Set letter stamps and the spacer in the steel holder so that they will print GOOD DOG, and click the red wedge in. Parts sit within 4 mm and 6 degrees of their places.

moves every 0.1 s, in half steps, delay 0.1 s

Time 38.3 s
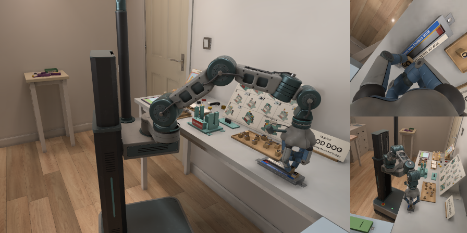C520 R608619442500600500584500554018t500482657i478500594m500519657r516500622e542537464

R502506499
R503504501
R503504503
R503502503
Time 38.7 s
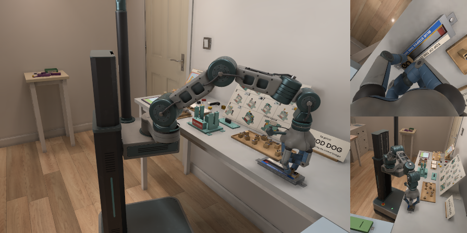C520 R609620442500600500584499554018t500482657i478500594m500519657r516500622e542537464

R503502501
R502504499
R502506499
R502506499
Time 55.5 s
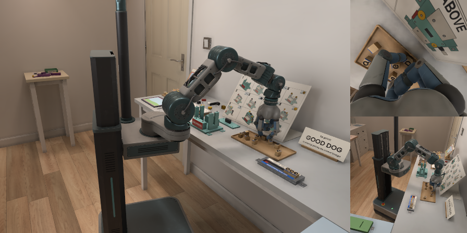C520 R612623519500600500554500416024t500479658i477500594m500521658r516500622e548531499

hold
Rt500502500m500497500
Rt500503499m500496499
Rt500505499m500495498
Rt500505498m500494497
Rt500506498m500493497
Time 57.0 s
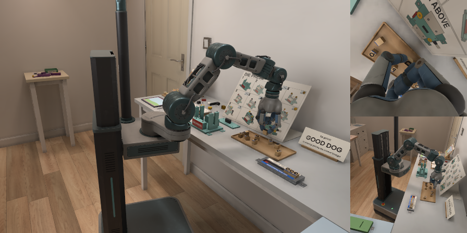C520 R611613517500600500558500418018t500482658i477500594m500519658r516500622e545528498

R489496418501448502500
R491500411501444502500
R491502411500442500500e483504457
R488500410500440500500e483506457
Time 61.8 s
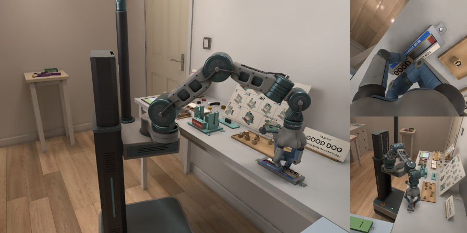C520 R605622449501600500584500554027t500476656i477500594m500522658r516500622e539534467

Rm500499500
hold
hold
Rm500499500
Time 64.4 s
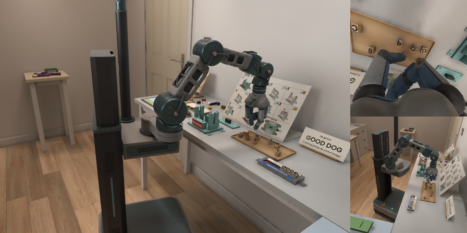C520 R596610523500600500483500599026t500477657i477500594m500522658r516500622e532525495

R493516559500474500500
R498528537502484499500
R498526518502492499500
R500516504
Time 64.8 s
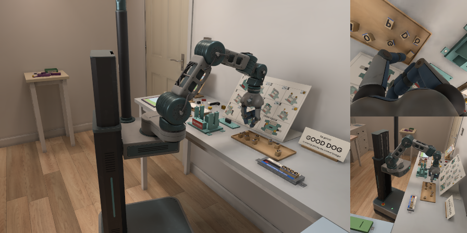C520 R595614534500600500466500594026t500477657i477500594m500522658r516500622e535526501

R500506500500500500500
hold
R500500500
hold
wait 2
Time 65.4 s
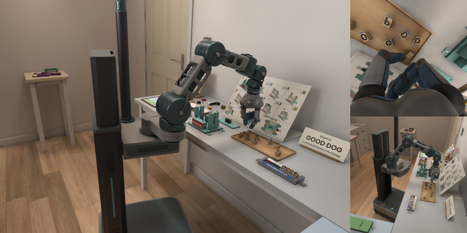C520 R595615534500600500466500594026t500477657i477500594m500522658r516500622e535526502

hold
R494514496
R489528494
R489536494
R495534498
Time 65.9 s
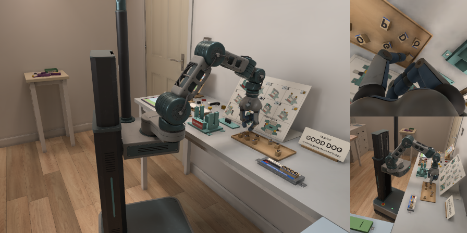C520 R593620533500600500466500594026t500477657i477500594m500522658r516500622e535527502

R499526498
R500516500
R500508500
hold
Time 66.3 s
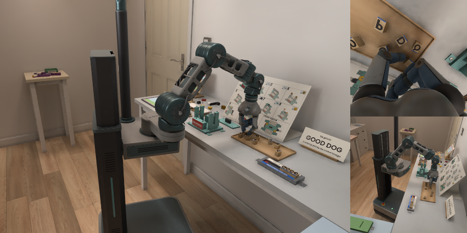C520 R593624533500600500466500594025t500477657i477500594m500522657r516500622e536528502

Rm500501500
Rm500502500
Rt500509500m500500501
Rm500490500
hold
Rm500490500
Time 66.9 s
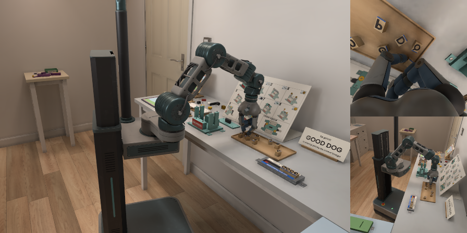C520 R593624533500600500466500594017t500484658i477500594m500520657r516500622e536528502

Rt500503499m500490499
Rt500505499m500489498
Rt500507498m500488496
Rt500509496m500488493
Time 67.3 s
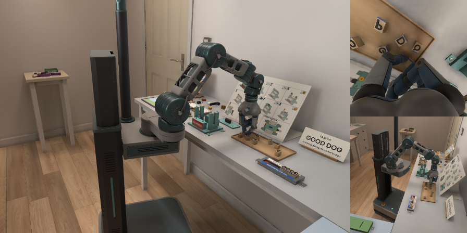C520 R593624533500600500466500594011t500484659i477500594m500514660r516500622e536528502

Rt500511494m500493495
Rt500513493m500498497
hold
hold
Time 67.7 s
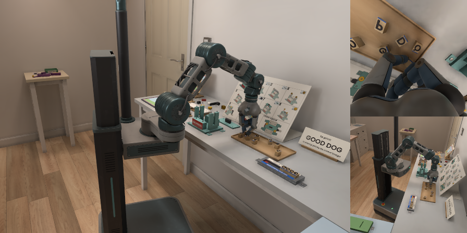C520 R593624533500600500466500594011t500487657i477500594m500516660r516500622e536528502

hold
hold
R500484500
R500464500
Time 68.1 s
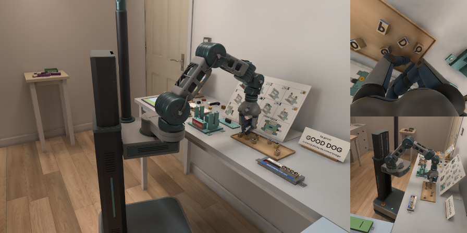C520 R593624533500600500466500594011t500490656i477500594m500520660r516500622e536528502

R501442491
R500432478500498500500
R504448449500496500500e479490469
R505474421500494500500e481496462
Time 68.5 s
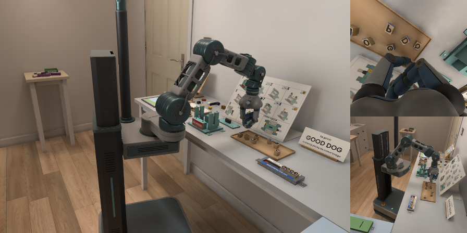C520 R593613531500600500465500594011t500491655i477500594m500521661r516500622e532524499

R507492398501492502500e487500456
R508498389500490500500
R506500384498490501500
R506500384498490501500
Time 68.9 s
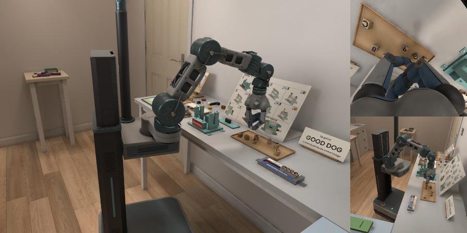C520 R595610511500600501460500592011t500491655i477500594m500521661r516500622e529524490

R508500383500490500500
R508500383500490500500
R508500383500490500500
R507502388497490499500
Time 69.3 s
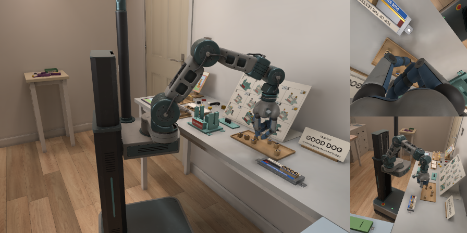C520 R596610483500600501452499588011t500491655i477500594m500521661r516500622e528524479

R506502395497492499500e504518462
R505506408500492500500
R503524437
R504538466
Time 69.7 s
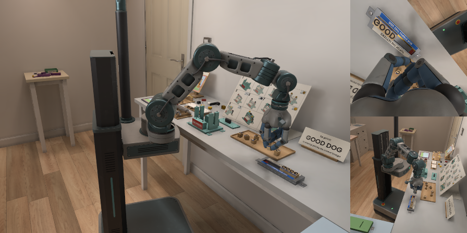C520 R598610464500600501447499585011t500491655i477500594m500521661r516500622e529527472

R501534487497500499500
R500518496
hold
R501502502
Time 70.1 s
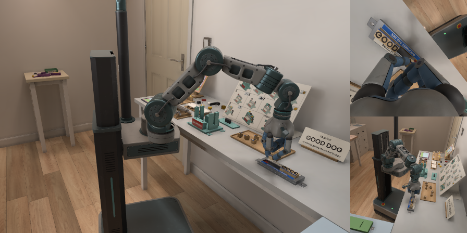C520 R598617459500600500447500585011t500492655i477500594m500521661r516500622e531529470

hold
hold
hold
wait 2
R500504500500498500500
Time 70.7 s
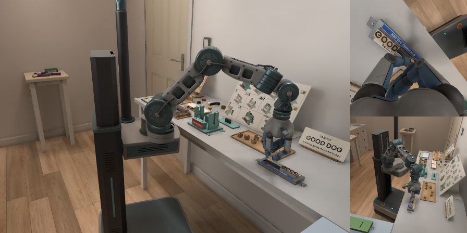C520 R598617459500600500447500585011t500492655i477500594m500521661r516500622e531529470

R500508500
R500512500
R501514502
R501514502
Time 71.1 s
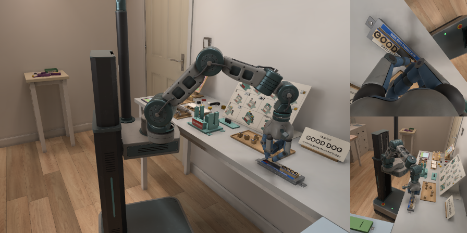C520 R598619459500600500446500584011t500492655i477500594m500521661r516500622e531530470

R500512500
R500508500
hold
R503502501
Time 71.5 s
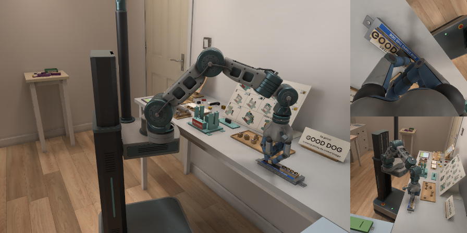C520 R598621459500600500446500584011t500492655i477500594m500522661r516500622e532530470

R505502502
R504504500
R503504501
R500506500
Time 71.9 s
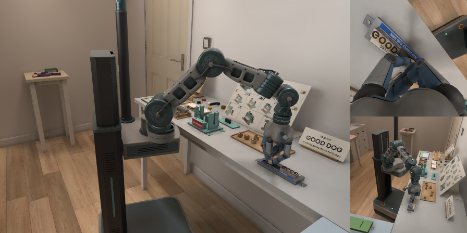C520 R599622459500600500446500584011t500492655i477500594m500522661r516500622e533531470

R502506499
R501504497
R499502498
hold
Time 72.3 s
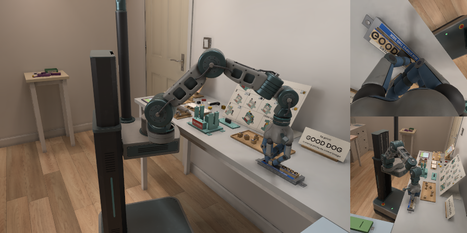C520 R599623459500600500446500584011t500492655i477500594m500522661r516500622e533531470

hold
hold
Rt500484499m500509499
Rt500487497
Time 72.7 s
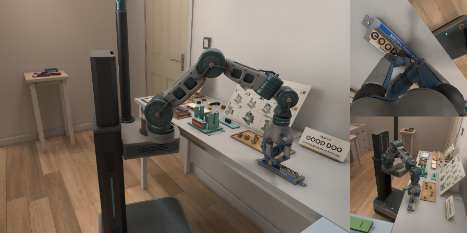C520 R599623459500600500446500584011t500492655i477500594m500522661r516500622e533531470

Rt500487497m500510499
Rt500494501m500499497
Rt500498504m500494497
Rt500500504m500493498
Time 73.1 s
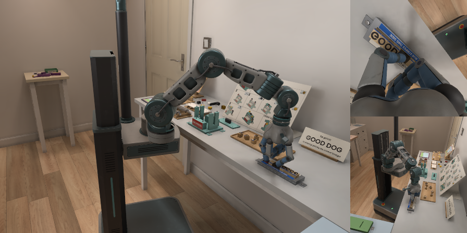C520 R599623459500600500446500584032t500476654i477500594m500527658r516500622e533531470

Rt500502503
Rt500501502m500497500
hold
hold
hold
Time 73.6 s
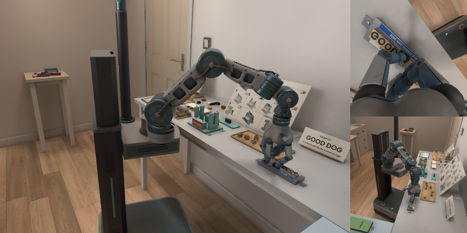C520 R599623459500600500446500584025t500478658i477500594m500522657r516500622e533531470

R500484500
R500466500
R500446504500504500500
R498438511500512500500
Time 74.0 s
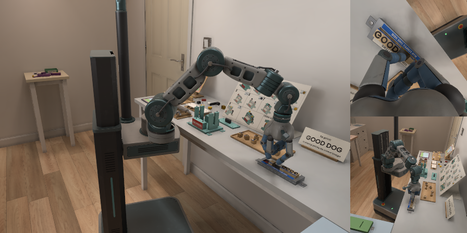C520 R599618459500600500446500584025t500478658i477500594m500522657r516500622e532530470

R498452527500528500500
R493476543501546502500
R493494559501558502500e491494521
R491500564500566500500
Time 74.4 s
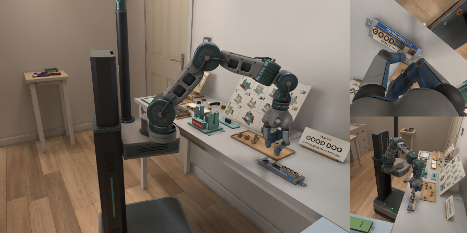C520 R598610468500600500475500597025t500478658i477500594m500522657r516500622e528526474

R490500566500570500500
R491500570500570500500
R491500570501570502500
R490498568503570501500
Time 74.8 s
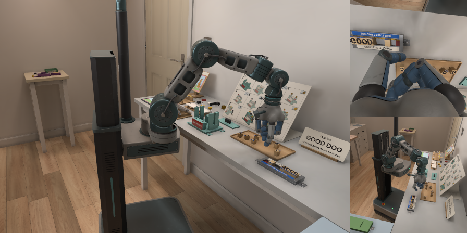C520 R596610480500600499519501598025t500478658i477500594m500522657r516500622e527524479

R490500568502570499500
R490500568500570500500
R490500566500570500500
R491500566500570500500e502502523
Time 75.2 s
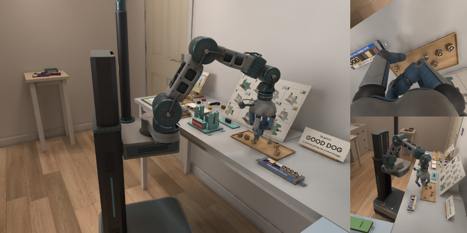C520 R594610495500600500565500576025t500478658i477500594m500522657r516500622e526522484

R490500568501570502500
R490500568503570501500
R491500564502566499500
R491502555500560500500
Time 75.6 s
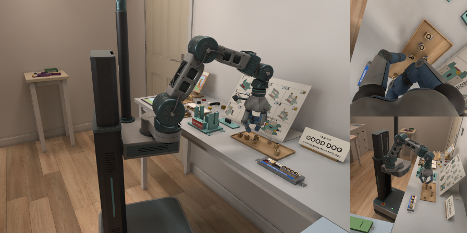C520 R591610509500600500594500534025t500478658i477500594m500522657r516500622e526521489

R493512543500544500500
R498522527500530500500
R498520511
R500514504502504499500
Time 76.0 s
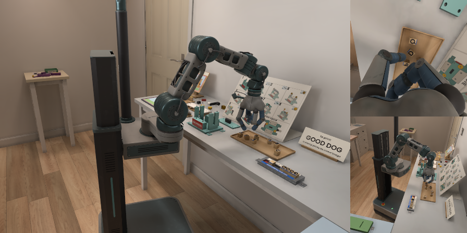C520 R590613517500600499600500504025t500478658i477500594m500522657r516500622e528522493

hold
hold
hold
hold
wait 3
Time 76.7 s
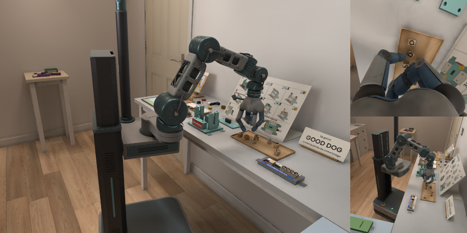C520 R590614517500600500600500504025t500478658i477500594m500522657r516500622e528522493

R498514507500496500500
R496528512498490501500
R498536511498490501500
R498536507
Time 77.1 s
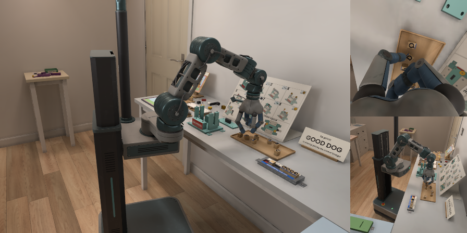C520 R590618519500600499600500509025t500478658i477500594m500522657r516500622e529522494

R499528503
R501516502
R500508500
hold
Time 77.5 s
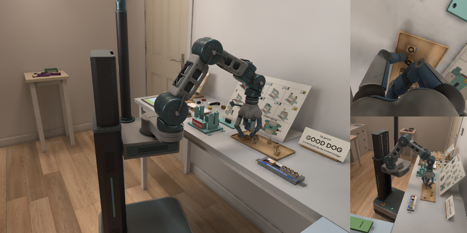C520 R590623520500600499600500510025t500478658i477500594m500522657r516500622e531524495

hold
hold
Rt500504500m500496500
hold
hold
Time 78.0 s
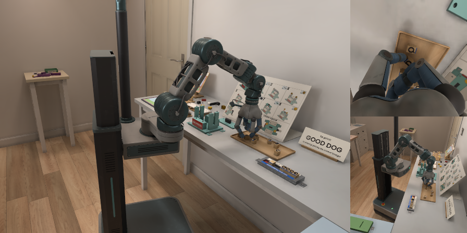C520 R590623519500600499600500510020t500480658i477500594m500520658r516500622e531524495

Rt500502500m500497500
Rt500504499m500496499
Rt500505499m500495499
Rt500505498m500494498
